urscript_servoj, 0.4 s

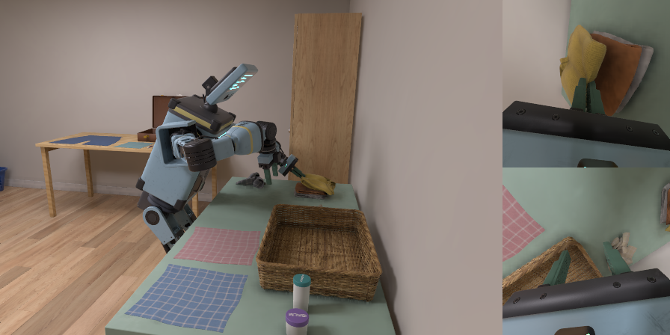R joints 122 65 -84 123 -80 83 -104, 434 -248 210, 14 24 -96, 27 92 27, 58. L joints 92 53 -87 126 16 -73 172, 549 204 94, 81 -4 -58, -58 2 -81, 4. Torso joints 421. Base. Camera 582 -1668 622, -16 95 -25, 99 17 1
servoj([2.1373, 1.1410, -1.4667, 2.1532, -1.3965, 1.4407, -1.8210]) # right
rq_move(120) # right
servoj([1.6047, 0.9165, -1.5115, 2.2009, 0.2812, -1.2669, 3.0087]) # left
rq_move(246) # left
set_torso([0.421])
set_base([0.000, 0.000, 0.0000])

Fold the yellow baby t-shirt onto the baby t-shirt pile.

servoj([1.4573, 0.9197, -1.4368, 2.2185, 0.1166, -1.2671, 3.0113]) # left
rq_move(255) # left
